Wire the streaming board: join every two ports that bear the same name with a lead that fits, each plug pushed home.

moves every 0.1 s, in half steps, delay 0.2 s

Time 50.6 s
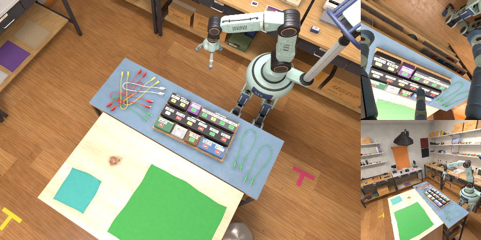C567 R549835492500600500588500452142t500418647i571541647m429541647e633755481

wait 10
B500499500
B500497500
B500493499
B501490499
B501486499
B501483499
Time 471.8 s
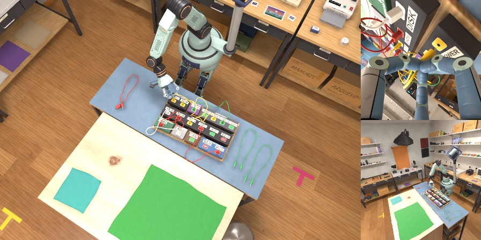C567 R495880447544563436556536575000t500493634i505504631m492507634e503766516

R504510499
R503508498
R503506498
R503506500
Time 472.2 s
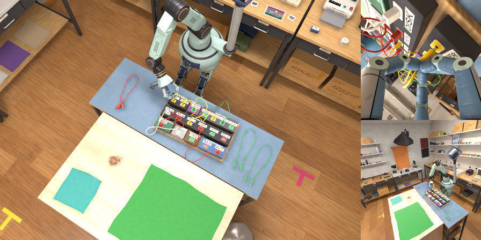C567 R496881447545561435557537574000t500493634i505504631m492507634e500768514

R501508502
R500512500t500519483i481488481m523484474
R500514500t500521481i479487478m525482471
R500516500t500523479i477486475m527481467
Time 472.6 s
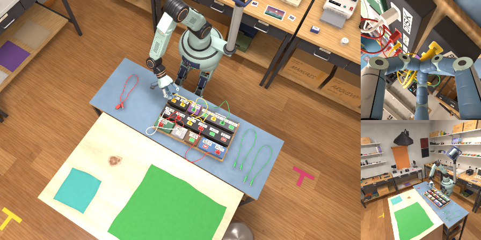C567 R496882447545561435557537574000t500493634i505504630m492507634e500769514

R500518500t500524478i476485473m528481465
R500522500
R502520499
hold
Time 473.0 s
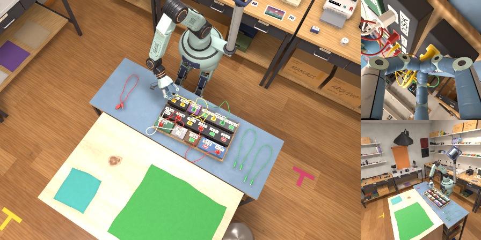C567 R496884447545561435557537574000t500492634i504504630m492507634e498770513

hold
R502506499
R502498499503500500500i477485473
R500494500t500517484i483489482m522485475
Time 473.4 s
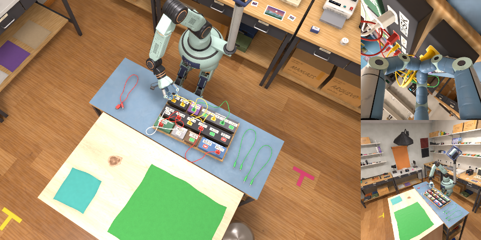C567 R495884447545561435557537574000t500492634i504504631m492507634e498770512

R500492503t500506493i495496494m510492489
R497490505t500489499i511505501m492502497
R495488507t500486500i513506502m489503498
R491486512t500487501m488504500
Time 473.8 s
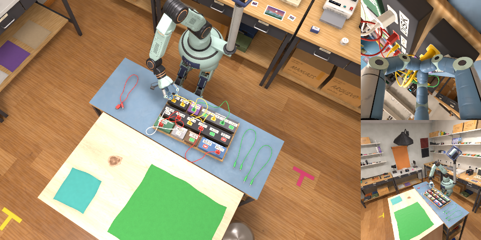C567 R496884447545561435557536574001t500492633i505504631m493507634e499770513

R490482516t500495500i506503502m494503501
R485468520t500500499m499501500
R481456525498500501500
R477454523495498509500
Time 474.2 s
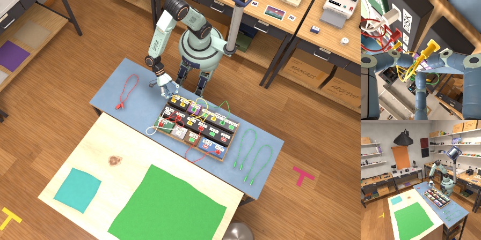C567 R494880450545561435557536574025t500479633i517510633m482511632e500768516

R477458516489494519500
R475466510487488525500
R469474506487484528500
R467482506485482530500
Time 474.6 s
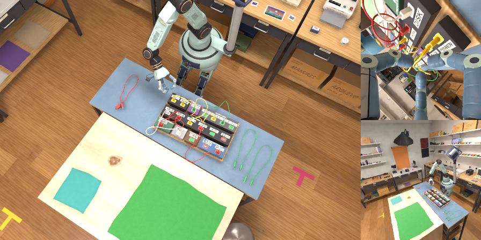C567 R489870454541562433551546573024t500480632i517510633m483511632e505763523

R465488504485482530500
R465490504488482530500
R464492503488480530500
R464494503488480530500
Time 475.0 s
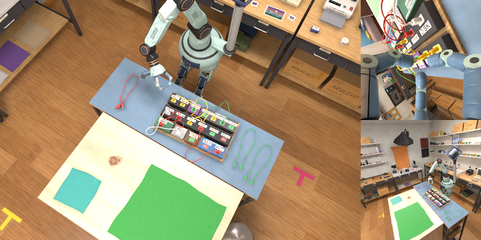C567 R481867455536563431529562573024t500480632i517510633m483511632e506761525

R461496502488480530500
R463498501488480530500
R463500501491478530500
R463500501491478530500
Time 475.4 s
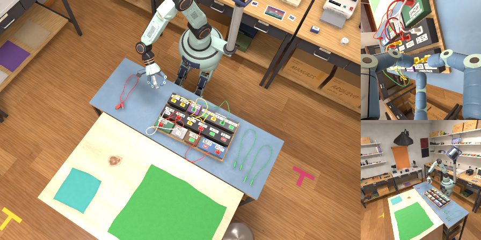C567 R474866455532565431506572570024t500480632i517510633m483511632e505761526

R463500501489478529500
R463502501491478527500
R460502501492478529500
R463504501492478529500
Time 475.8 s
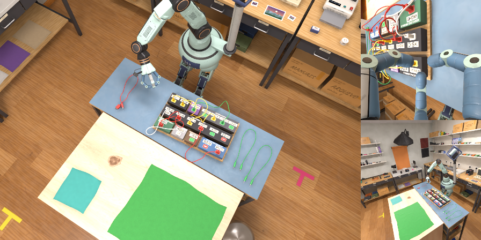C567 R465866456529566431475575561024t500480632i517510633m483511632e502763526

R464504500491478530500
R463506498492478529500
R462506500492478529500
R462506500492476529500
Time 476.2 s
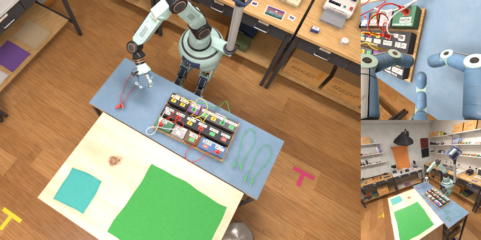C567 R457866456526568431450570550024t500480632i517510633m483511632e498765525

R462508500494476528500
R463510498494476528500
R463508498494476528500
R463508498492476529500
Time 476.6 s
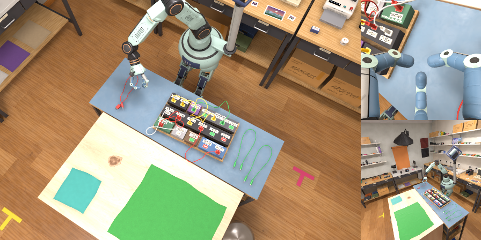C567 R448868456524570432428559536024t500480632i517510633m483511632e494767524

R463510498494476528500
R464512500494474528500
R463512498494474528500
R465512497494476528500
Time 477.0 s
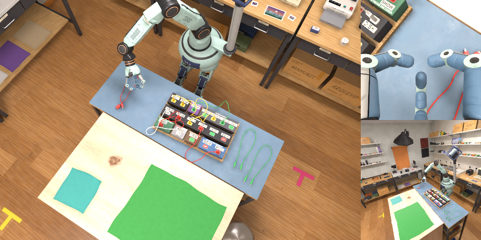C567 R440870455522571433412544518024t500480632i517510633m483511632e489770523

R465512497495476527500
R465514497495474527500
R465516497495474527500
R465516497495474527500
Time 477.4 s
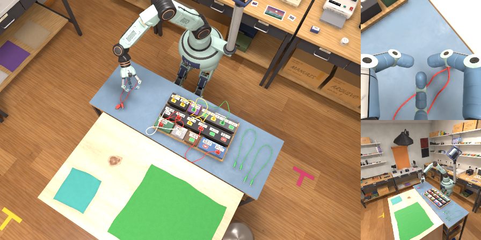C567 R433873455520573434403525498024t500480632i517510633m483511632e484774521

R466516496495474527500
R468518497495474527500
R468520497495474527500
R466520496495472527500
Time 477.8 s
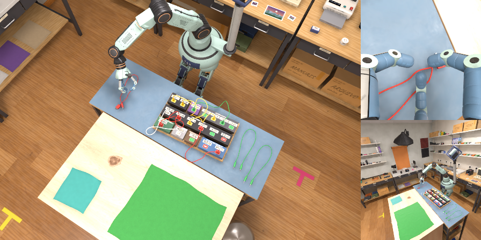C567 R425876454518574435403505478024t500480632i517510633m483511632e479779520

R468524495495472527500
R469526493497474525500
R471528492497472525500
R474532490496472524500
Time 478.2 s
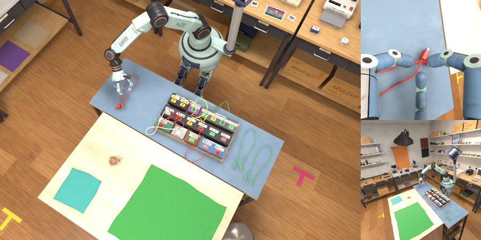C567 R418881453517576437410485458024t500480632i517510633m483511632e474784519

R476538489496472521500
R484538490497480515500
R490536490499488508500
R496522495501494504500
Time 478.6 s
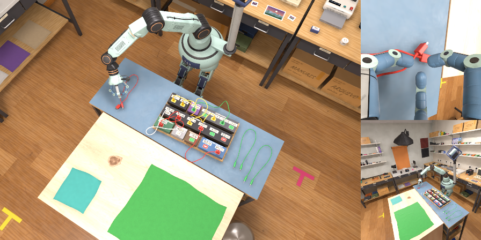C567 R413887451517577438423472443024t500480632i517510633m483511632e469792516

hold
R500500500
hold
R500502497
R502514486496500498500
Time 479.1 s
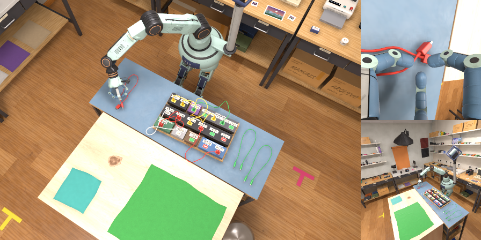C567 R412892450518577439428469439024t500480632i517510633m483511632e467796515

R505528473493498498500
R505538473494498499500
R505540481496500501500
R503532490497500500500
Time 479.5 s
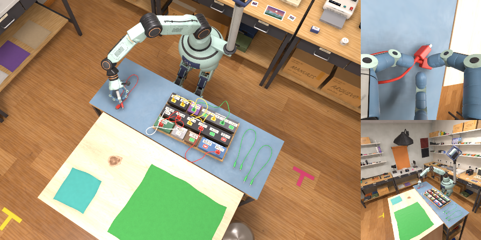C567 R412896446519575437428468439024t500480632i517510633m483511632e465799514

R500520497
R500512500
Rt500504501i495498500m504497500
hold
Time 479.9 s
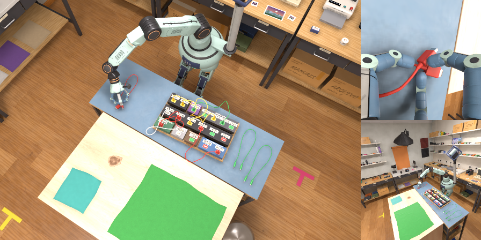C567 R413901445520574436428467439023t500481631i517510633m483511632e464803512

Rt500504501i499500499
Rt500504500i500500499m504498500
Rt500504500m504498500
Rm504498500
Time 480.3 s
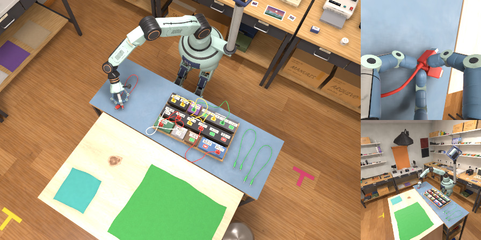C567 R413901445520574436428467439018t500485632i517510633m486508632e464803512

Rt500504501m504497500
Rt500504501m504497500
Ri499500500m502499500
Rt500501499i497499499m503498498
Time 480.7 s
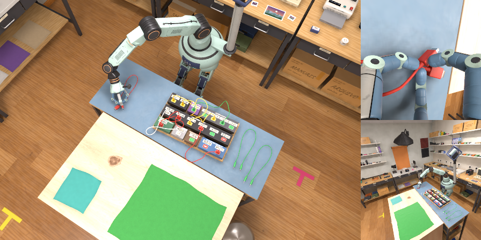C567 R413901445520574436428467439013t500489632i519510633m490506633e464803512

Rt500503497i494497497m506497496
R498508497
R499502498t500503498
R499492498
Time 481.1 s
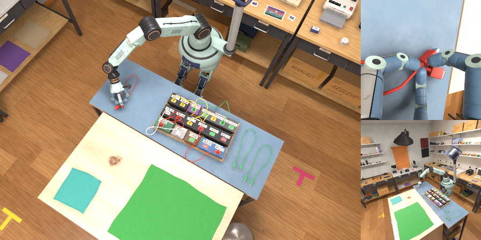C567 R413901445520574436428467439011t500490632i519510632m491505633e464803512

R499482498
R499476498
R498468501
R498462501t500503498i498499499m505496496
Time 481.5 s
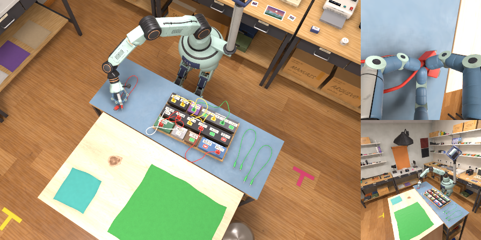C567 R413899444520574436428467439007t500491632i514508630m492506632e464802512

R500468500t500504498i497498499m506496496
Ri497498499m506495495
R500496500t500504498
Rm507494495
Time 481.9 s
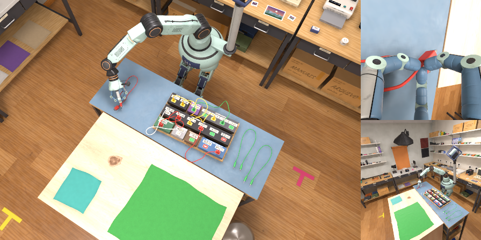C567 R413892445519574436428467439005t500491632i512507629m492506632e466798513

Rt500505498
Ri499500500
R500498500t500505497i498499499m508494494
R500490500t500506496i497499499m509493493
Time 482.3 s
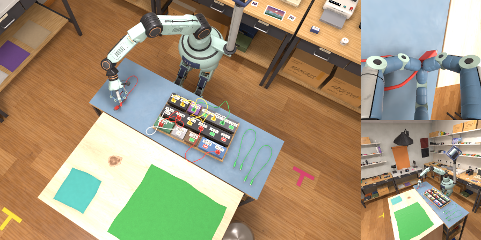C567 R413892445520574436428467439004t500492632i510506629m493506633e466798513

R500480500
R500472500i498499499
R500470500t500506496m509492493
R500480500
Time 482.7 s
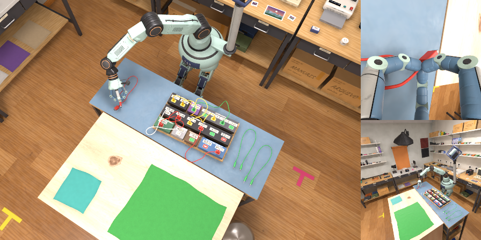C567 R413890445520574436428467439002t500492632i508505628m493507633e467797514

hold
hold
R501470494498500504500
R501438489496500508500
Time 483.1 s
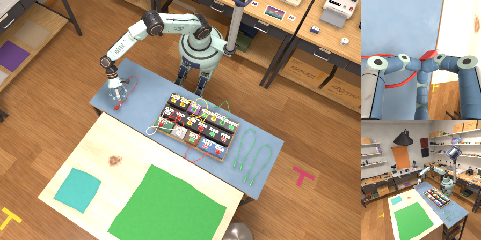C567 R413886445519574436428467439001t500493632i508505628m493507633e468795514

R503412488496502508500
R505400486495506507500
R503394485494510505500
R503396485494512502500
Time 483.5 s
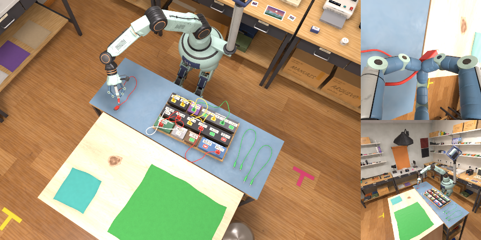C567 R413872442515574434429462441001t500493632i508505628m493507633e472788515

R505396483494512502500
R505396483494514502500
R503394485493514501500
R505394486490516500500
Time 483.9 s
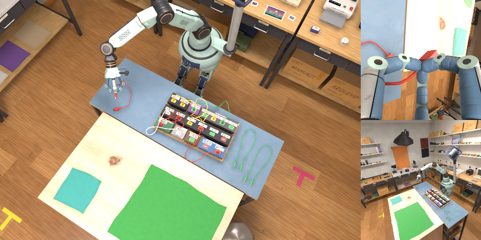C567 R414849439507571430425457449001t500493632i508505628m493507633e482778518

R505396486490516500500
R506396488490516500500
R504396489489516499500
R503394490489516499500
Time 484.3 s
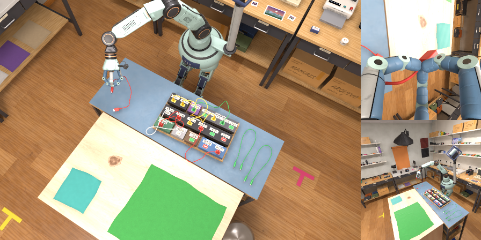C567 R415826436498566425420455461001t500493632i508505628m493507633e490770521

R504396492488516497500
R505396491486516498500
R504396489485518497500
R506396488485518494500
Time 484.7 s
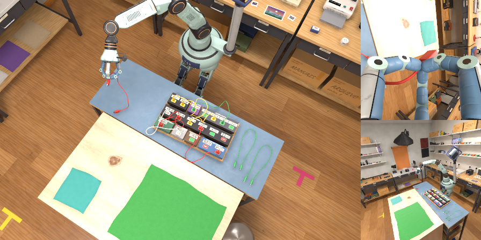C567 R415803434490560420415453476001t500493632i508505628m493507633e497765524

R507398487483518491500
R509400483481518489500
R516402472479516483500
R528410461478514479500t500507496i498499499m510491492
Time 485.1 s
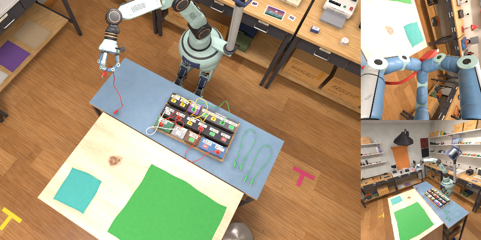C567 R417781431482551416410456493001t500493632i508505628m494507633e502763526

R539424446480508478500t500508494i496498497m511490490
R549438436481504479500t500510493i494497496m513489488
R557454430483500478500t500511492i493496494m515488486
R564464427485496474500t500512491i491495493m516487484
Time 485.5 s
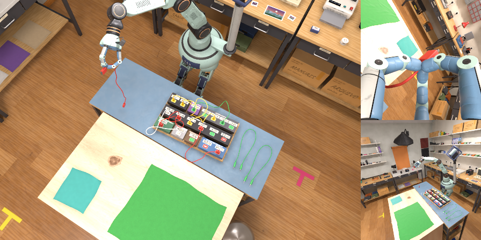C567 R424762422482542411405471506001t500493632i508505628m494507633e503763525

R568476424486496473500t500513490i490494492m518486483
R568486421488496469500
R569492423490494467500t500513490
R569498423491494466500
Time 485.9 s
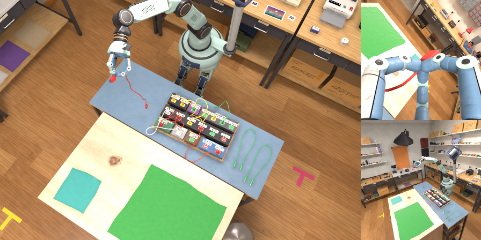C567 R438755405490535407401491507000t500494632i508504628m495507633e503765519

R573498425493494465500
R573500430494494464500i489494492
R558502447496496472500t500512491i491495493m516487485
R540502466498498481500t500511493i493496495m514488487
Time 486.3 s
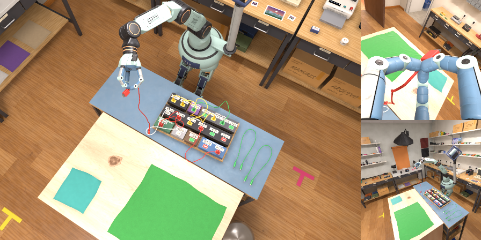C567 R452754391501531405401513503000t500494632i508504629m495507633e502769511

R520500487500498490500t500510493i494497495m513488488
hold
hold
Rt500507495i497499498m509491492
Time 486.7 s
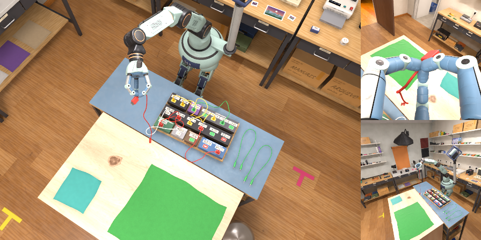C567 R461754383508530405404529501000t500494633i508504629m495507634e503772506

hold
hold
hold
hold
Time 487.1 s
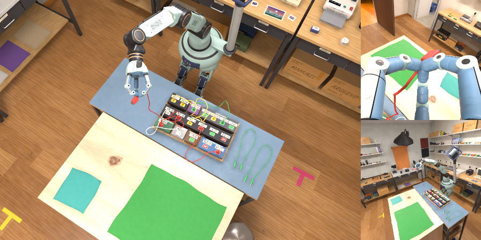C567 R461754383508530405404529501000t500494633i508504629m495507634e503772506

hold
hold
hold
hold
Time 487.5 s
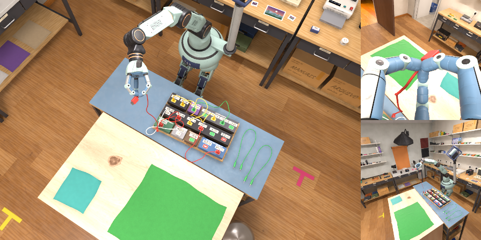C567 R461754383508530405404529501000t500494633i508504629m495507634e503772506

hold
hold
hold
hold
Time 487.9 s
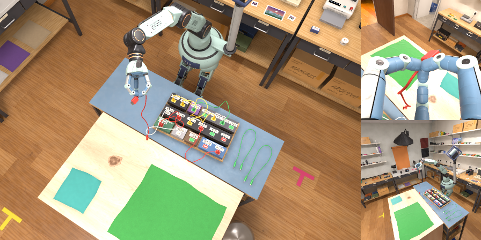C567 R461754383508530405404529501000t500494633i508504629m495507634e503772506

hold
hold
hold
hold
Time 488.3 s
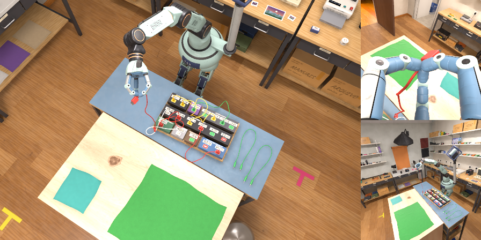C567 R461754383508530405404529501000t500494633i508504629m495507634e503772506

hold
hold
hold
hold
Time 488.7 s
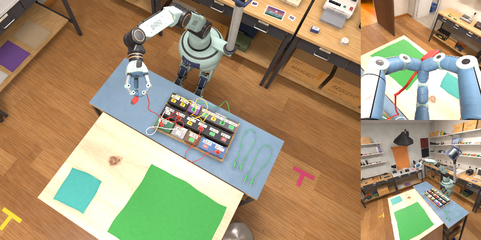C567 R461754383508530405404529501000t500494633i508504629m495507634e503772506

hold
hold
hold
hold
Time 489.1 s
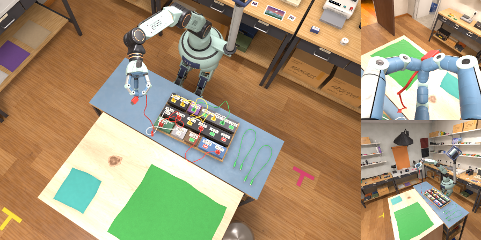C567 R461754383508530405404529501000t500494633i508504629m495507634e503772506

hold
hold
hold
hold
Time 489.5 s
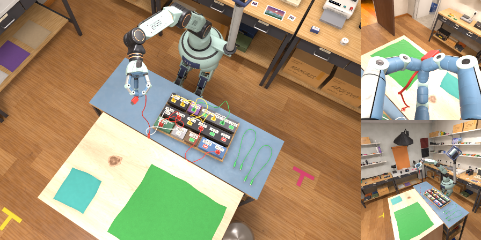C567 R461754383508530405404529501000t500494633i508504629m495507634e503772506

hold
hold
hold
hold
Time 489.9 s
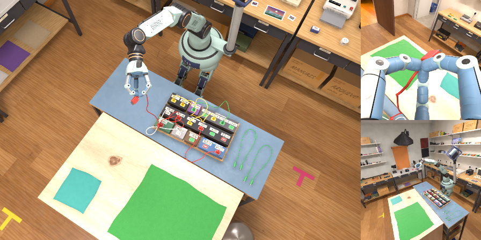C567 R461754383508530405404529501000t500494633i508504629m495507634e503772506

hold
hold
hold
hold
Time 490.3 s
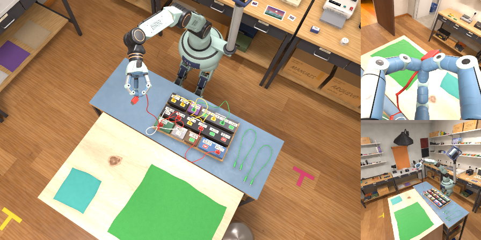C567 R461754383508530405404529501000t500494633i508504629m495507634e503772506

hold
hold
hold
hold
